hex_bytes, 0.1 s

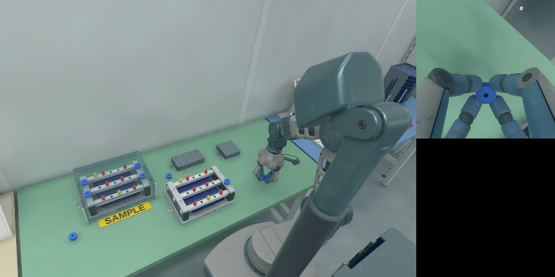R 328 838 769, 1 100 0, -92 1 -40, 21, tips 0 -19 157, 20 0 157, 0 21 157, -20 0 157. Base. Camera 921, 6 64 76, 100 -10 0

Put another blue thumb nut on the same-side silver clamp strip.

72F8E379880980159DF5F800800800800800800800800800800800800800800800
